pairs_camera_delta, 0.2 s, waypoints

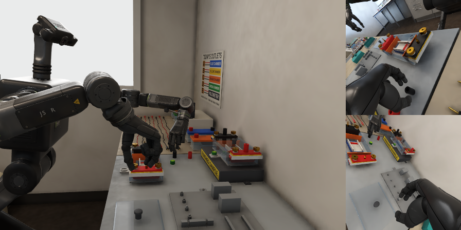R -83 124 655, -3 98 19, 80 -10 60, 33, tips 15 22 124, 24 70 125, 7 71 125, -10 40 66, -21 39 59. L 10 159 1234, -3 98 19, 39 -16 91, 32, tips 15 -23 124, 23 -70 125, 6 -70 125, -10 -40 66, -21 -39 60. Base. Camera 442, 3 -98 -19

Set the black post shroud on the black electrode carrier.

R: position x=+0 y=+0 z=+0 grip=-1 thumb thumb_x=+0 thumb_y=+0 thumb_z=+0 ring ring_x=+0 ring_y=+0 ring_z=-1 little little_x=-1 little_y=+0 little_z=+0 | L: position x=-1 y=+13 z=+1 rotation rx=+0.5 ry=+0.5 rz=+0.0 grip=-16 thumb thumb_x=+0 thumb_y=-11 thumb_z=+0 index index_x=+0 index_y=+11 index_z=+0 middle middle_x=+0 middle_y=+11 middle_z=+0 ring ring_x=+0 ring_y=+0 ring_z=-1 little little_x=+0 little_y=+0 little_z=+0 | base forward=+0 left=+0 turn_left=+0.0
